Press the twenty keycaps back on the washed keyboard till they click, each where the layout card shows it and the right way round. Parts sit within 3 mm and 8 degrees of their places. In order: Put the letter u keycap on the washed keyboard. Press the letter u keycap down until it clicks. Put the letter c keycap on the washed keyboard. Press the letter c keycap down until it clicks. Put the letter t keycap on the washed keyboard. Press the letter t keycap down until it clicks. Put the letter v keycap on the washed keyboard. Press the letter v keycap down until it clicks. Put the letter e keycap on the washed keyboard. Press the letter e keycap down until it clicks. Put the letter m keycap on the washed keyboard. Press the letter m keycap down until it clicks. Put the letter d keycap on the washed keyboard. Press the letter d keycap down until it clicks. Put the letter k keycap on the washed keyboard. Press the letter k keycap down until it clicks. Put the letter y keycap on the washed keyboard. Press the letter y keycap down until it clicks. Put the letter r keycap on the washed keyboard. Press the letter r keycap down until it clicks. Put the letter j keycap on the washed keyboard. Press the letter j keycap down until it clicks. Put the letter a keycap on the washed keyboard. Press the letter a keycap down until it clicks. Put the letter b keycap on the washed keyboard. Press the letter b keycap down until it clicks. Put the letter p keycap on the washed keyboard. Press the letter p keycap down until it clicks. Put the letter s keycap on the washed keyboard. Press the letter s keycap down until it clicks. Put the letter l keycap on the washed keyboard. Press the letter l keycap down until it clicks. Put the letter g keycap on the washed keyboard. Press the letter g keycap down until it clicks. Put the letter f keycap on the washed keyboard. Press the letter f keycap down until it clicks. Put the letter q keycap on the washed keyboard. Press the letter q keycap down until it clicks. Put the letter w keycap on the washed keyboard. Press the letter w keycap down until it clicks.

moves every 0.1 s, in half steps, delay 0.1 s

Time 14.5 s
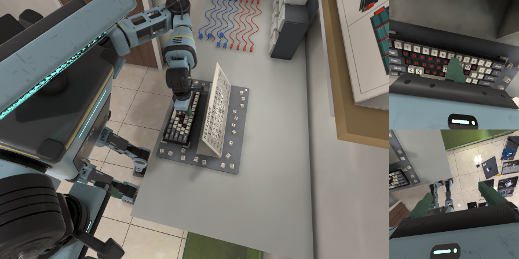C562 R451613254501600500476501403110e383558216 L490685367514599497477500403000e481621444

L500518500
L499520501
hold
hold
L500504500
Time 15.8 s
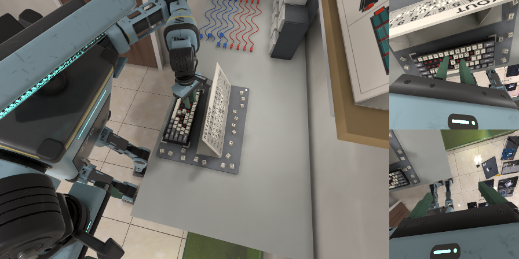C562 R451613254501600500476501403110e383558216 L494662368506600493427500431026e478610447

L562434518507580504500
L576456520509580502500
L586474524510578501500
L592496524508578500500e520498472
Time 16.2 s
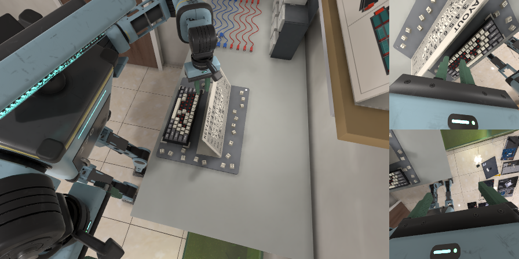C562 R451613254501600500476501403110e383558216 L508650372500600497401500483026e480607443

L595514524510578498500e517502475
L593530522510578495500e519508474
L590544520510580495500
L583554519508580494500
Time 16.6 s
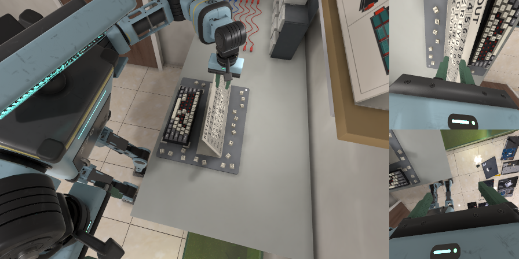C562 R451613254501600500476501403110e383558216 L528653377501600502408500540026e485609437

L579564515507580493500
L570570512505578491500
L561576510505580491500e511526485
L551578506505574491500
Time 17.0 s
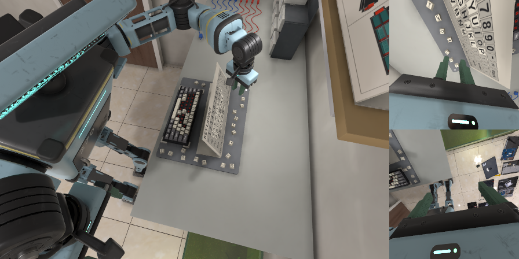C562 R451613254501600500476501403110e383558216 L543667380506600504446500584026e488615433

L540574504502566491500
L526564502501552493500
L514548502501536493500
L507530501501522496500
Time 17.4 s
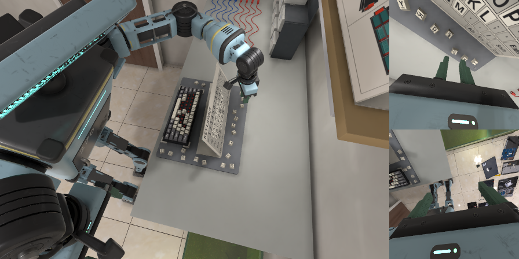C562 R451613254501600500476501403110e383558216 L551681381512599502487500599026e488621433

L503516500501512499500
L501506499
hold
hold
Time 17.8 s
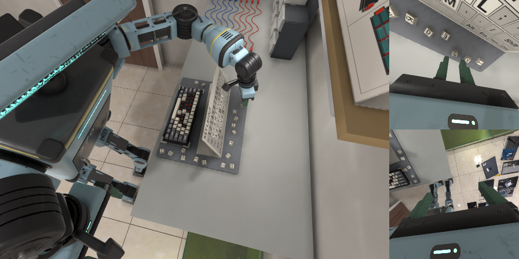C562 R451613254501600500476501403110e383558216 L551684381514599501495499600026e488622432

L501510501499498499500
L503520500499496499500
L503524500
L503522500
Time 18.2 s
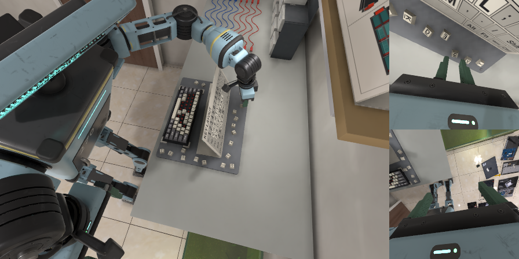C562 R451613254501600500476501403110e383558216 L552687381514599501493500600026e488624432

L504520501
L503514500
L501510499
L500506500500500500483
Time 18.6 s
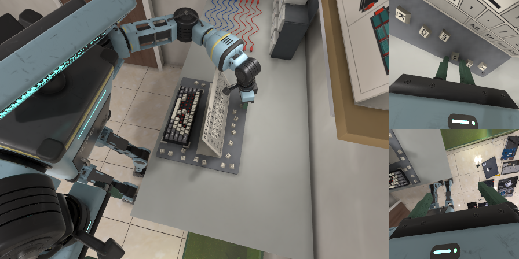C562 R451613254501600500476501403110e383558216 L552690381514599501493500600026e488625432

hold
hold
hold
hold
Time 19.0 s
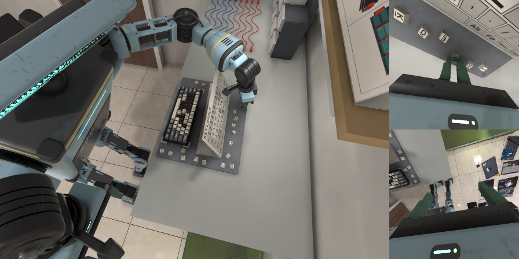C562 R451613254501600500476501403110e383558216 L552691381514599501493500600014e488625432

hold
L500490500
L497478500500496500500
L494464500500484500500
L489452501500470500500e499472504
L480432501500450500500e496462507
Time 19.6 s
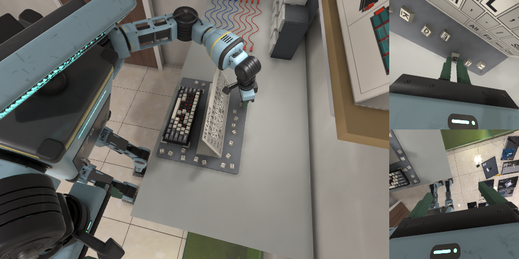C562 R451613254501600500476501403110e383558216 L552685381514599502485500599014e488622433

L469418504500434500500e496458507
L458412505499426501500
L449418505499426501500
L439428504500426503500
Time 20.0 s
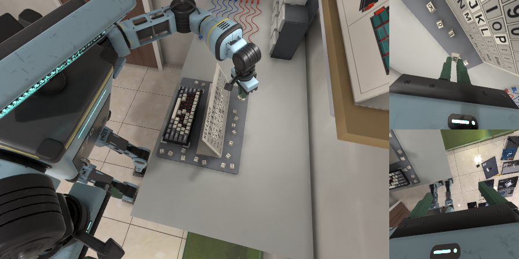C562 R451613254501600500476501403110e383558216 L544668382512599508441501581014e486614435

L431434505501424501500
L422442505500424500500
L415452507499426501500e481474526
L407466507499426501500
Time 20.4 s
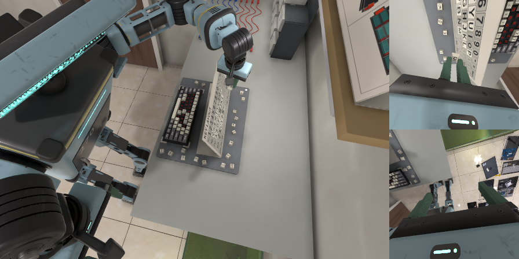C562 R451613254501600500476501403110e383558216 L529654383507599513407501537014e483608440

L400478506500426503500
L395490505500426503500
L397508506497426503500
L401526505497426503500e473506535
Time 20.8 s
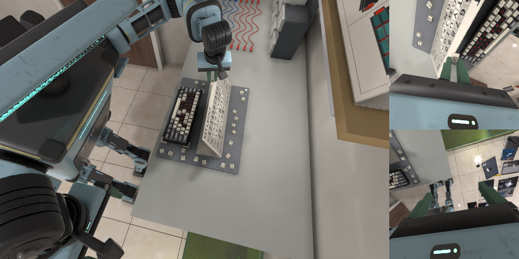C562 R451613254501600500476501403110e383559216 L508651384499599515401501483014e478608447

L407540504499426501500e475510534
L417552503499426501500e476516529
L428564502497426503500e476522529
L441570500497424503500
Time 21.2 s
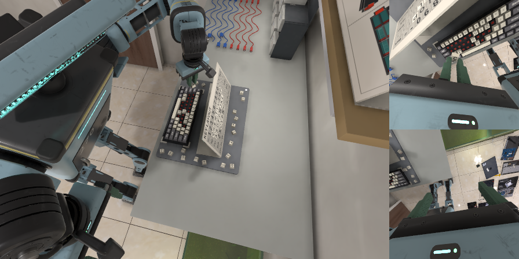C562 R451613254501600500476501403110e383558216 L489660385492599511425501434014e472611453

L455574499499430501500
L470566500499442501500
L482556499500454500500
L492540500500468500500
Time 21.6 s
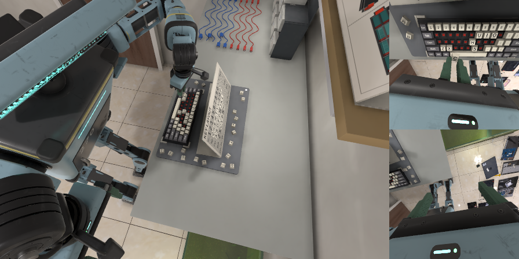C562 R451613254501600500476501403110e383558216 L480674385487599505463500407014e469617457

L497528500500480500500
L500518500500488500500
L499510499500494500500
L500504500
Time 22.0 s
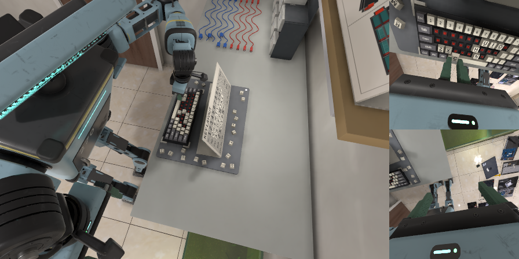C562 R451613254501600500476501403110e383558216 L480680385486599504477501403014e469618457

L500502500499498499500
hold
L500500500500500500500
hold
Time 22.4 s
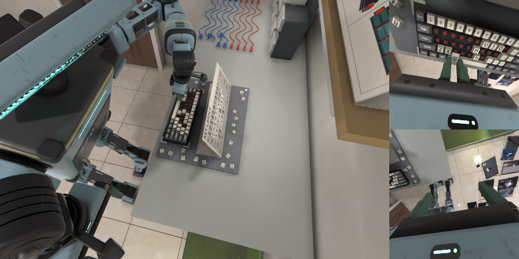C562 R451613254501600500476501403110e383558216 L479680385487599503478500402014e469619458

hold
L501506499
L501514499
L500518500
L499518501
